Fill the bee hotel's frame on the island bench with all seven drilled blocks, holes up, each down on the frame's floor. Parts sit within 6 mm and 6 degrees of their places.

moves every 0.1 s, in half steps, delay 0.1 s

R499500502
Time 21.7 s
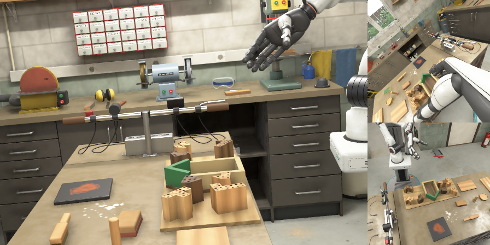C513 R562543651453552429435534567136t521485675i530648677m506649678r482650673l460647646e696517740

B500504500
B501514500
B501528499
B501542499
B502552499
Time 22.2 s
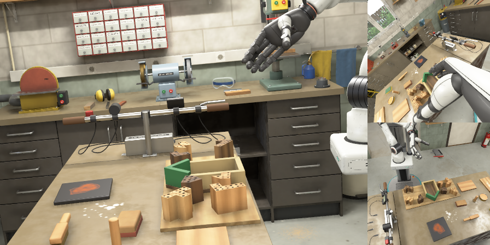C513 R560543644453552428435534567136t521485675i530648677m506649678r482650673l460647646e695517734

R499500496 B502558499
B502561499
B502560499
B502554499
B502546499
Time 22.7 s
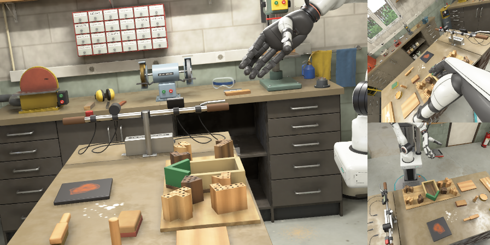C513 R554543612453552429435534568136t521485675i530648677m506649678r482650673l460647646e690517704

B501536500
B501522500
hold
hold
hold
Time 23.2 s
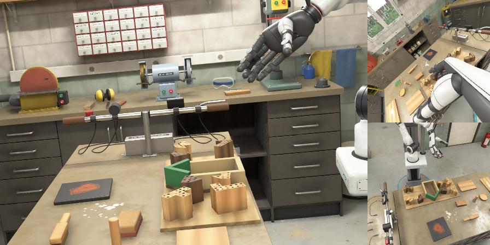C513 R552543600453552429435534568136t521484675i530648677m506649678r482650673l460647646e687517688

hold
hold
hold
hold
hold
Ri499500500m500497500
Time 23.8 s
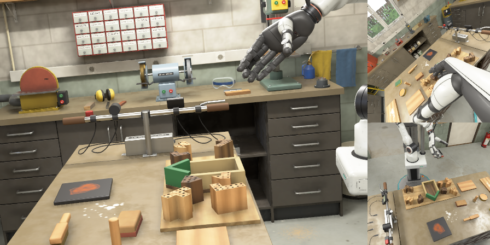C513 R552543600453552429435534568136t521484675i530648677m506649678r482650673l460647646e687517688

Ri497500500m500473498r500485502l500497502
Ri494500500m501438479r501441491l502469509
Ri493500499m502425446r502417458l509424494
Rm503447440r503432425l510415454
Rm502479459r502471436l506448436
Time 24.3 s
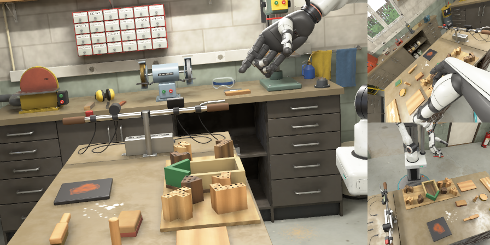C513 R552543600453552429435534568103t521484675i523645677m507572638r484571644l467585649e687517688

Rm501496485l501487452
Rm500499491l500502483
Ri500501500r501500497l501502492
R493502508503496499500t500506501i500496500
R483506520505492497500t500511501i500490500r500500499
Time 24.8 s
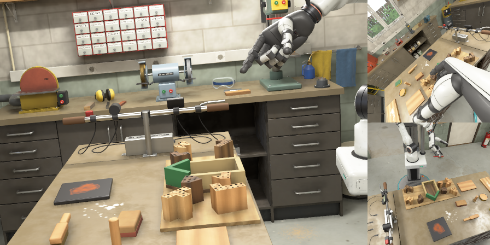C513 R552543600453552429435534568097t521485675i522643678m509562606r486557594l470555587e687517688

R471508533509486497500t500514501i500488500
R461510542511480497500t500513500i500489500
R456510547511478497500t500512500i500488500
R455512551513480498500t500512500i500488500
R451512554515478499500t500513500i500489500
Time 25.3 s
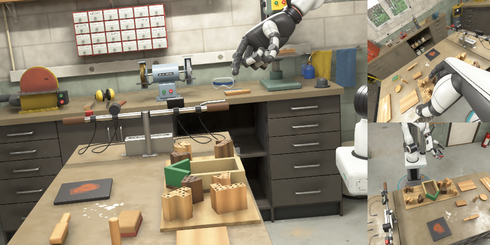C513 R543546610467560427425531559066t522505677i522623678m509562606r486557594l470555585e689514676

R449512555515476499500t500512500i500495500
R446510558517474499500t500503500i500496500
R443510561519472500500t500503500
R437512566520470502500t500503500i500495500m500500499l500500499
R431518572522466503500t500514499i500486499m500500496r500501497l500501497
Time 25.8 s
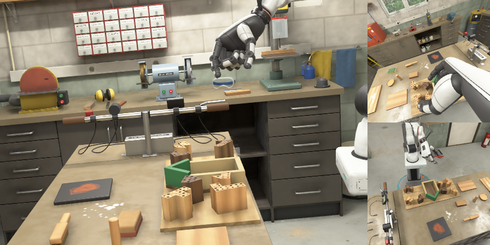C513 R529550625486572432413524543049t522517677i522614678m509562606r486557594l470555585e675508663

R430526574522466505500t500502500i500498500m500500499r500501500l501500500
R433538571522468505500t500497500i500505500m500500501r500500501l501500501
R439550567519470506500i499508500
R443558561518470508500
R448566557517472507500
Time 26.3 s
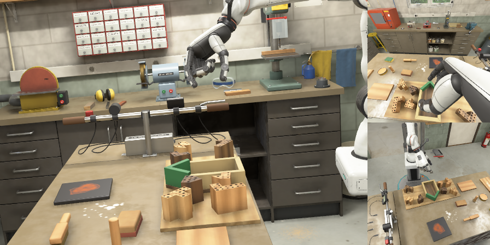C513 R512561645503584445403515517047t522519676i521613678m509562605r486557594l470556584e648506662

R452570552515476507500
R455576551514476509500
R457578549514478509500
R458580545514478509500
R461582544513478511500
